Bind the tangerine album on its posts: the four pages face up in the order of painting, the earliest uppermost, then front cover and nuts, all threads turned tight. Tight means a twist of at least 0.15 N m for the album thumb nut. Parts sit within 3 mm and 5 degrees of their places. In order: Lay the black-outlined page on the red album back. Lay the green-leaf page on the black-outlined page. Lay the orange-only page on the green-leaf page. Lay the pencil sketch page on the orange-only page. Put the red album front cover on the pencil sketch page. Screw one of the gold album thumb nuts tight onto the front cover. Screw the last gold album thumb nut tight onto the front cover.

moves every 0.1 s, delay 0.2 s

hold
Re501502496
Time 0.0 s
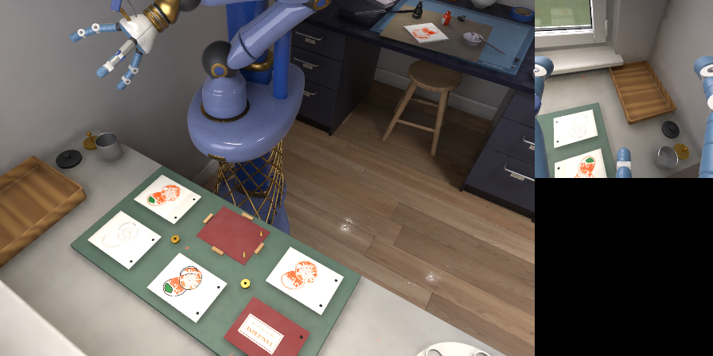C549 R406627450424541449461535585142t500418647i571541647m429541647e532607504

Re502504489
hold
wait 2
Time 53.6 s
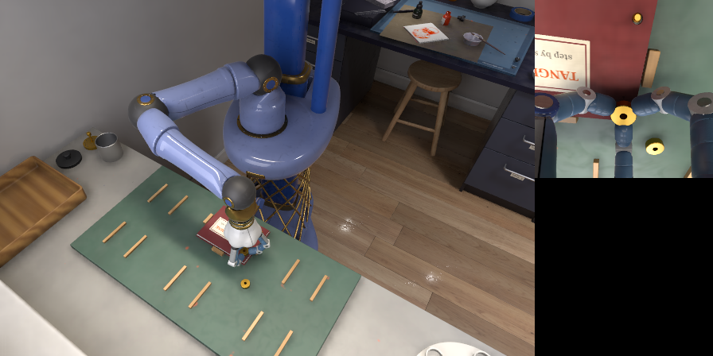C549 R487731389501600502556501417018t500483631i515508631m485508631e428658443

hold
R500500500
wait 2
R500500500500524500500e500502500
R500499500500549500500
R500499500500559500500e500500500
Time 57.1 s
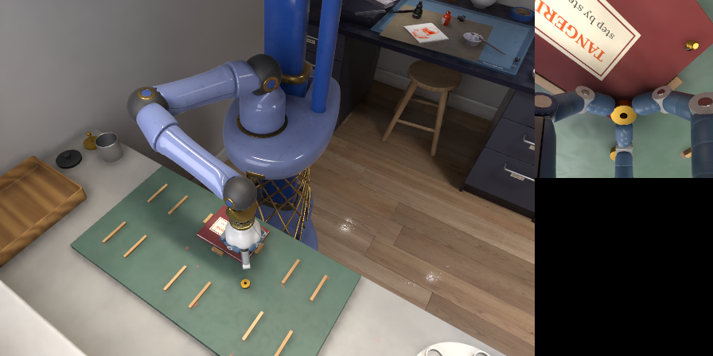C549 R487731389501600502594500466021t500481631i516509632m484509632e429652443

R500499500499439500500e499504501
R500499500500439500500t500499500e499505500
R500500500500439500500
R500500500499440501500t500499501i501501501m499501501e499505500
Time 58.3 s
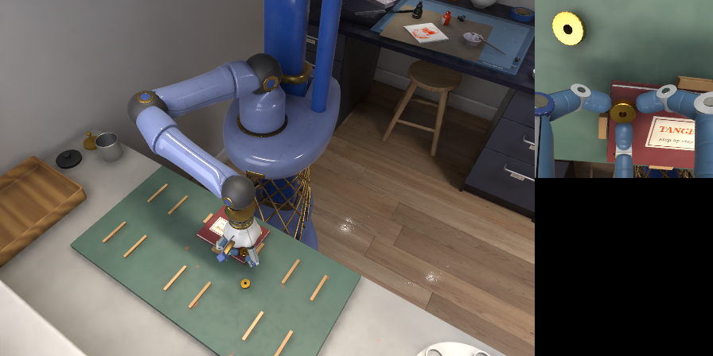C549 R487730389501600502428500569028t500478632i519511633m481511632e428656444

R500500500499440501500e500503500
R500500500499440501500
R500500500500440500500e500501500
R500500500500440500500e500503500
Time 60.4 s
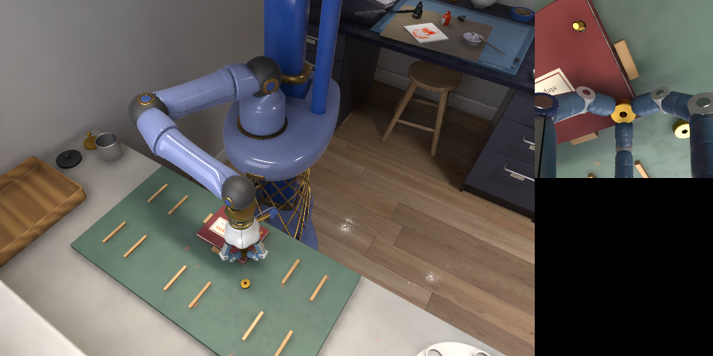C549 R487730389501600502497502400018t500482631i515508631m486509631e428657444

R499499500500560499500e499497502
R499499501500560500500e500497501
R500500501501560500500
R500500501501560500500i490496495m508494495e500497500
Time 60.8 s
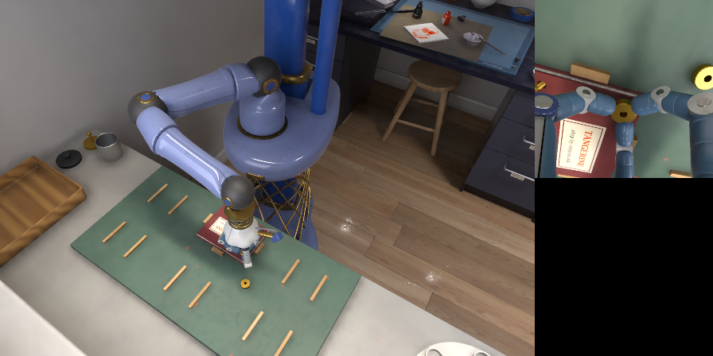C549 R487730389501600502421502438018t500482631i515508631m486509631e428656444

R500499501500559500500
R500499501500560500500e500499500
R501499501501560499500
R500500500501559499500e500498500
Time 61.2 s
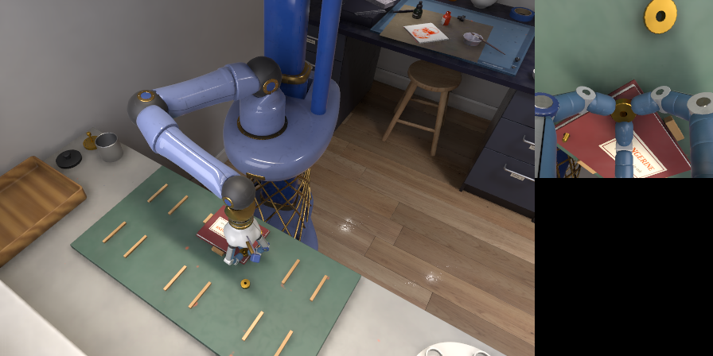C549 R487731389501600502405500532018t500482632i515508632m486508632e428654444

R500500500500559500500
R501500501500560500500e501495500
R501499501501560500500e501498499
R501499500501560500500
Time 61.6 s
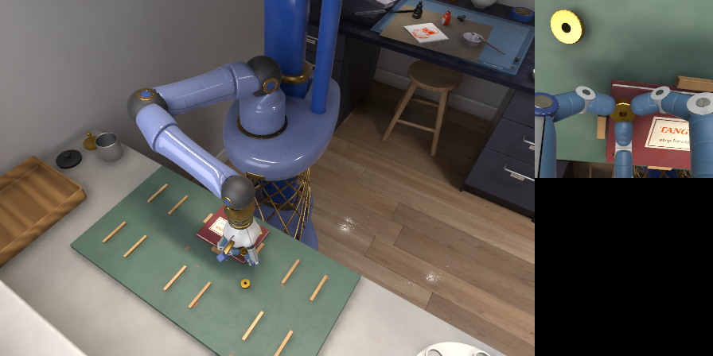C549 R487731389501600502454499589018t500482632i515508632m486508632e429653444

R501499500501560500500e501496499
R501499500500560500500
R500499500500560499500e501494501
R500499500501560499500e501495500
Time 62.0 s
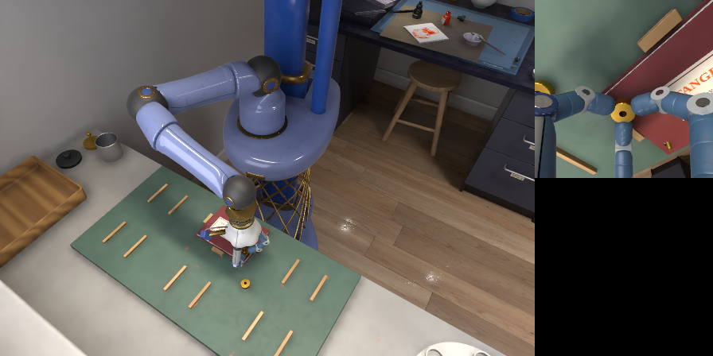C549 R487731390501600502539498592018t500482632i514508632m486508632e429652443

R500500500501559500500
R500500500501560500500e502494499
R501500500500560500500e501496500
R500499500500548499500t500504498i496498497m504497497
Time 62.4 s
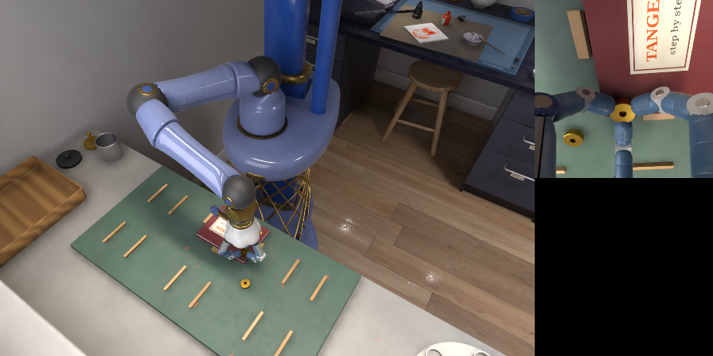C549 R487731389501600502596499529018t500482632i514508632m485508632e430649443

R500499500500528500500t500501500i500500501m501500500
R500499500500499500500t500499500i501500500m500501500
R500499500500467500500t500498500i501501500m499501500e498505501
R499500501500447500500t500498499i502501499m498501499
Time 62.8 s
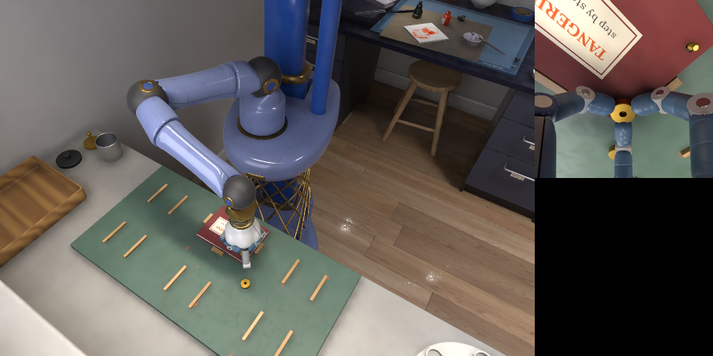C549 R487731389501600502593500463019t500482632i515508632m485508632e430647443

R499500500500440500500t500497499i502501499m498501499e498509500
R500499500499440500500i502501499m498501499
R500500500499440500500t500499500i502501500m498501500e498506501
R500500501499439501500e499506500
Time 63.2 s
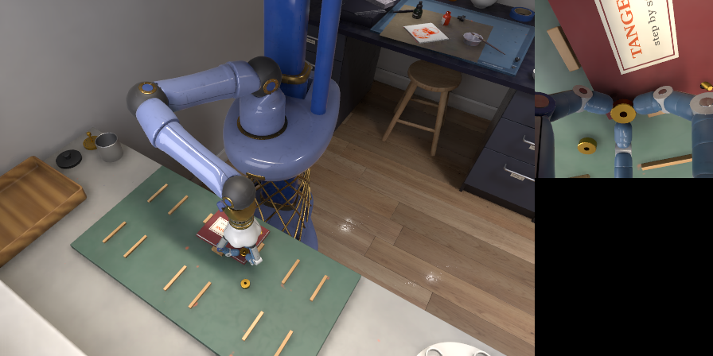C549 R487731389501600502596498527024t500479631i517510632m483509632e430649443

R500500500499440501500t500500501
R500500500499440500500i501501501m500501501e499504501
R500500500499439500500e498508501
R499499500499440500500
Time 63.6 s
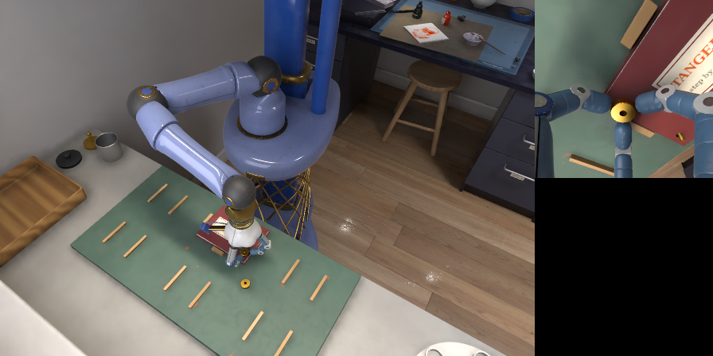C549 R487731389501600502540498591027t500478632i518510632m481510632e429651443

R500500500499440501500e499504500
R500500500499440501500
R500500500500439500500e499503501
R500500500500440500500e499504501
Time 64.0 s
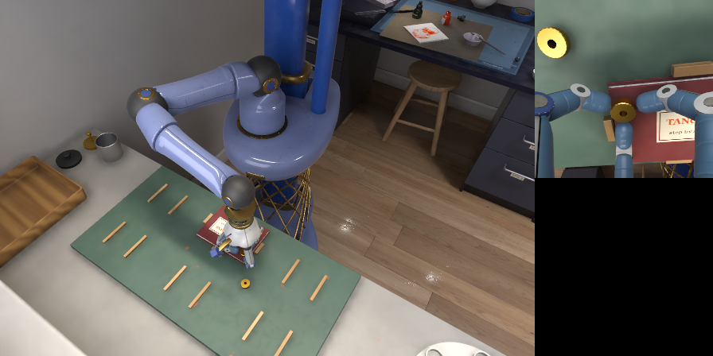C549 R487731389501600502455499589029t500478632i519511633m481511633e429654444

R500500500499440500500e499505501
R500499500499440500500e499503501
R500500500499439500500e499503501
R500500500499439500500e499503501
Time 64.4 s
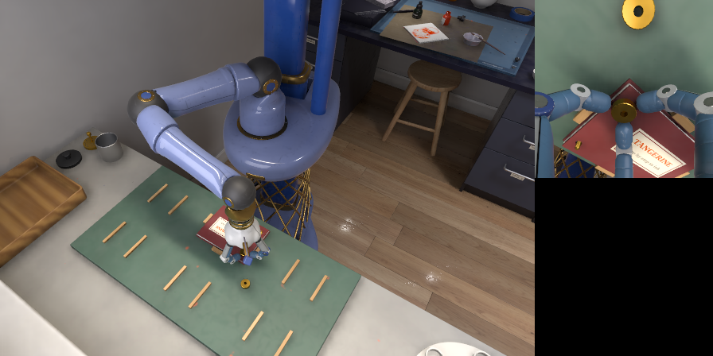C549 R487731389501600502401501510029t500478632i519511633m481511633e428655444

R500500500500439501500e499504500
R500499500500440501500
R500500500500440500500e500502500
R500500500499440500500t500505500i496497500m505497500e498505502
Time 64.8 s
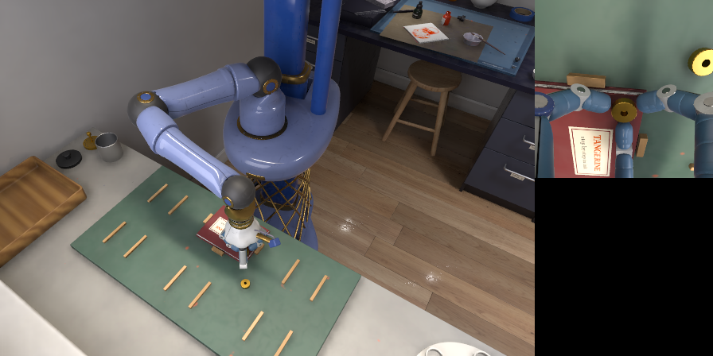C549 R487731389501600502430502429029t500478632i519511633m481511633e428656444

R500500500499440500500
R500500500500453500500i496497500e500501500
R500500500500477500500t500499500i499500499m501499499
Rt500501499i496498497m505498497
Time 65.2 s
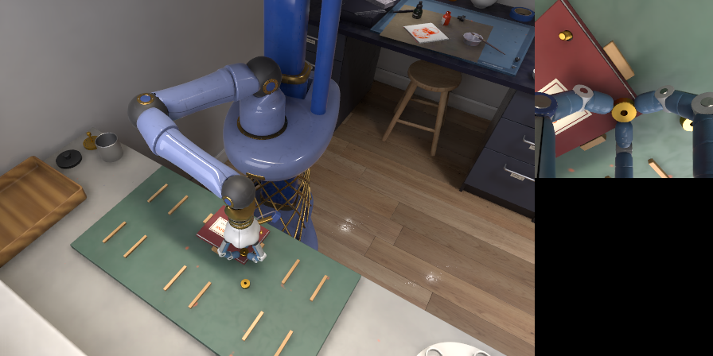C549 R487731389501600502500502400022t500481632i517510633m484509633e428657444

Rt500505497i492495494m509496494
R500500501500500500500t500505497
Ri493496496
R500499500500513500500t500503498m507496496
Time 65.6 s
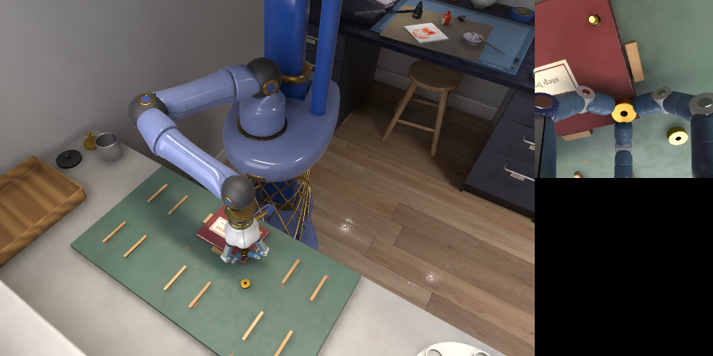C549 R487731389501600502521502402019t500482632i515509632m485508632e428658444

R500499500501536500500t500504498i492495495m508496495e501497499
R500499500501553500500t500505497i491495494m509495494
R500500500501559500500i490495493m510494493e500497500
R500500501500560500500
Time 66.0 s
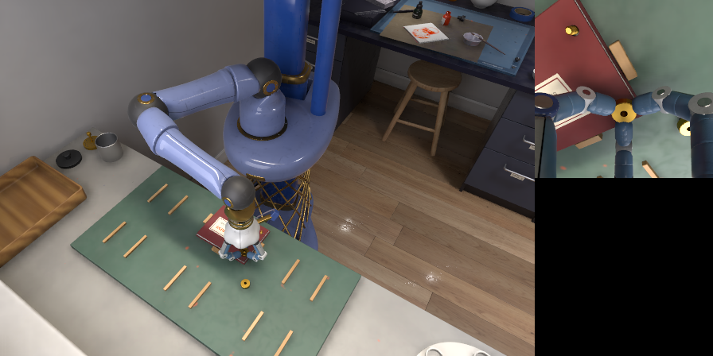C549 R487731389501600502487502401019t500482632i515508632m486508632e428657444

R500500501500560500500i490495494e500497501
R500499501500560500500t500506497m509495494e500497501
R500499501501559499500
R500499501501560499500e500498500
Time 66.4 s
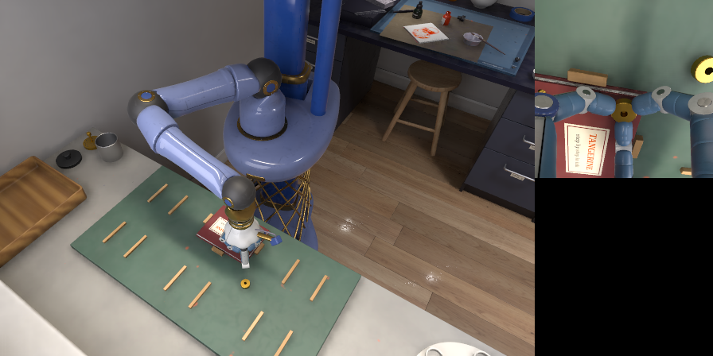C549 R487731389501600502415502447018t500482631i515508632m486508632e429655444

R500499500501560500500
R501499500500560500500e501497499
R501500500500559500500
R500500501501559500500e501495500
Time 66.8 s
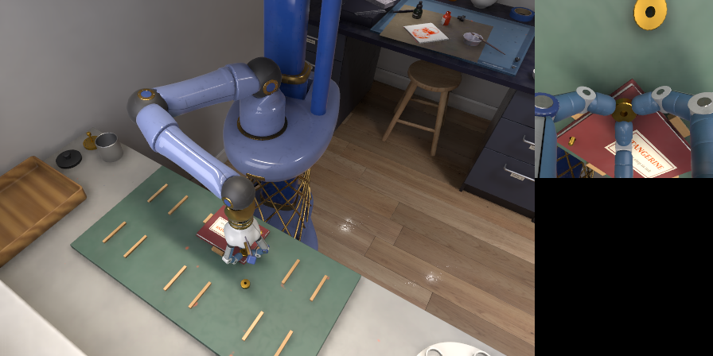C549 R487731390501600502409500542018t500482632i515508632m486508632e429653444

R500499501501560500500
R501499500501560500500e502494499
R501499500500559500500t500506496i489496494
R501500500500560500500e501497499
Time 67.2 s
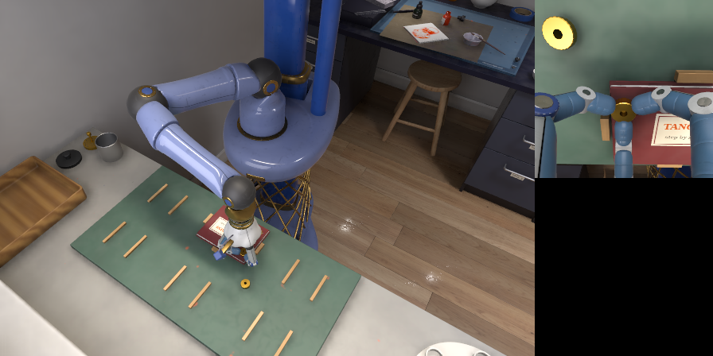C549 R487731390501600502474498596018t500482632i515508632m486508632e429651444

R500499500501560500500
R500499500501560499500
R500499500501559500500e502494499
R501499500501560500500
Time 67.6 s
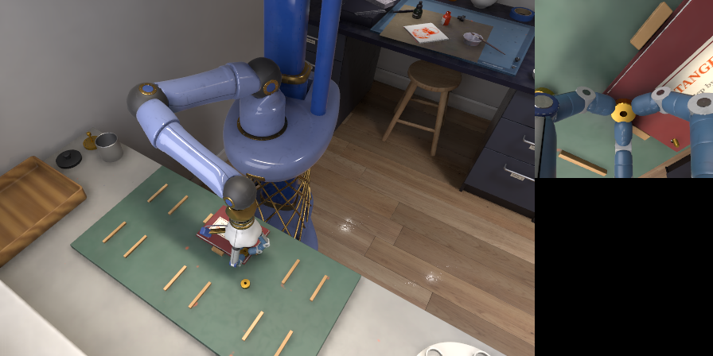C549 R487731389501600502558498582018t500482631i515509632m486508632e430648443

R500500500500559500500e502493500
R500500500500559500500
R500500500501560499500e502493500
R500499500501548499500t500503498i495498497m505497497
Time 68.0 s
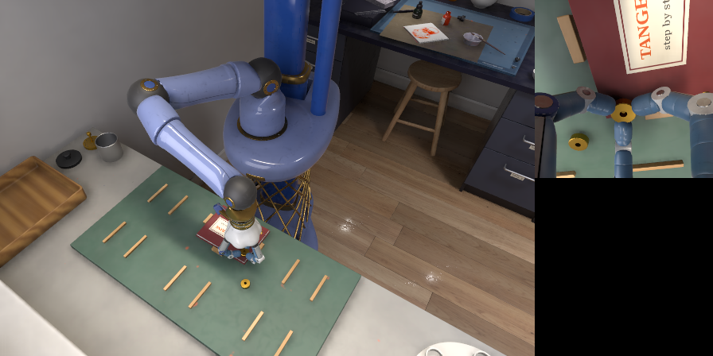C549 R487731389500600502598499519018t500482631i515509632m486508632e431646443

R500499500500528500500t500500501i500499500m501500500
R500499500500499500500t500499500i501500500m499500500e500500500
R500499501500469500500t500498500i501501500m499501500e497507501
R499500501499450500500t500498499i501501499m499501499
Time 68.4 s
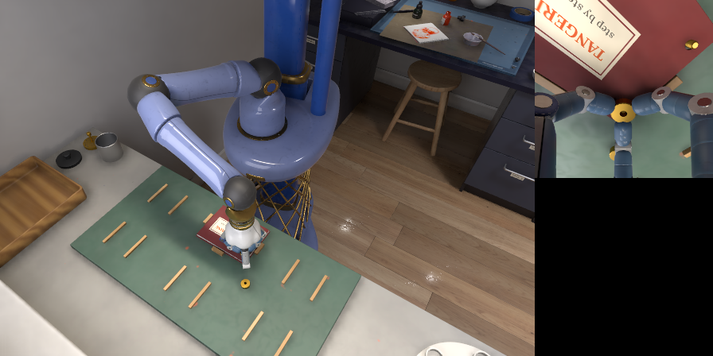C549 R487731389501600502594500467020t500481632i516509632m484508633e432643443

R500500501499444500500t500497499i502501499m499502499e497508501
R500500500499443500500t500498500
R500500500499443501500t500499500m499501499e498508500
R500500500499444501500
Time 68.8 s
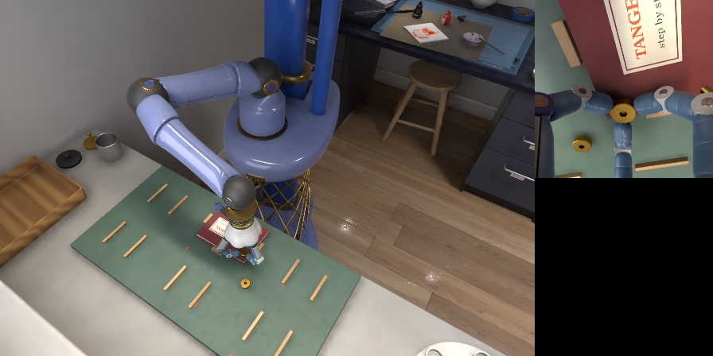C549 R487731390501600502594498533025t500479631i517510631m483509632e431646443

R500499500500444500500m499501500e498509500
R500499500500443500500t500500501i501501501m499501501
R500500500499443500500m499501501e498507501
R500500500499443500500
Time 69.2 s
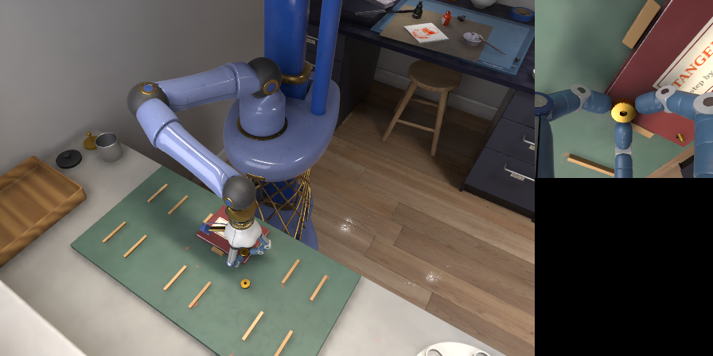C549 R487731389501600502539497592026t500478631i518511631m482510631e430649443

R500500500499443500500i501500501e498507501
R500500500499443500500
R500500501499444500500e499504501
R499500500499444501500e499506500
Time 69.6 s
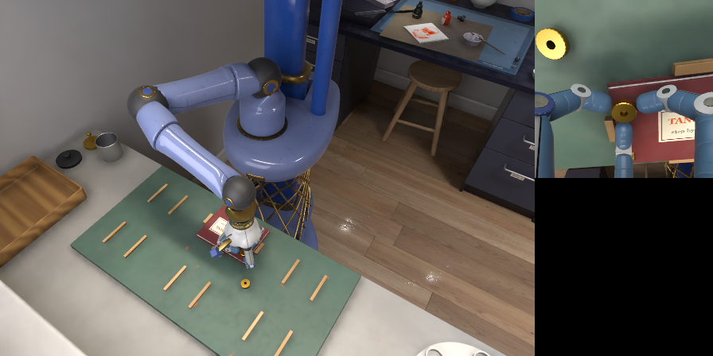C549 R487731389501600502448499585028t500478632i519511633m481511632e429652443

R499500500499443501500
R500500500499443500500e499504501
R501500500500444500500e499507500
R500499500500443500500
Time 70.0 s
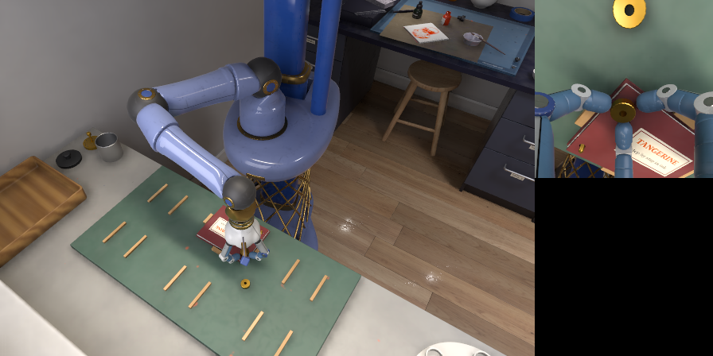C549 R487731389501600502404500529028t500478632i519511633m481511632e429653444

R500499500499443500500e499502501
R500500501499443500500e499505501
R500500500500443500500
R500500500500444501500e500504499
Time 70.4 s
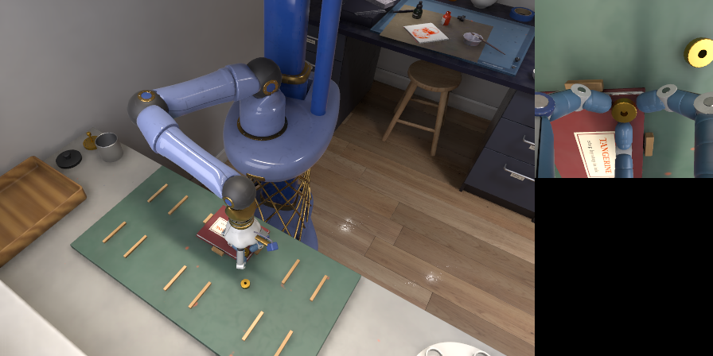C549 R487731389501600502415502448028t500478632i519511633m481511632e429655444

R500500500499444500500
R500500500499443500500e499503501
R500500500499443501500e500503500
R500500500500456501500
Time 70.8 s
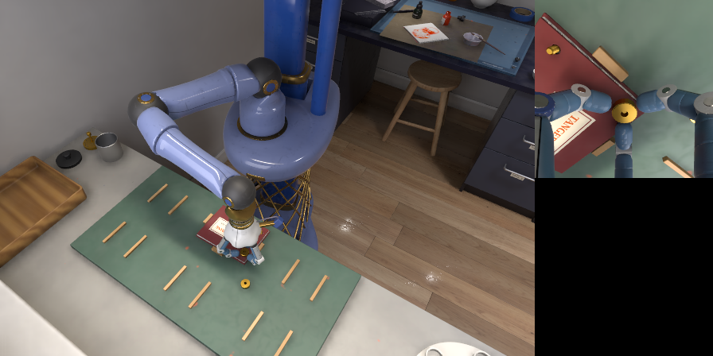C549 R487731389501600502492502400028t500478632i519511633m481511632e428657444

R500499500500478500500
hold
R500500500
hold
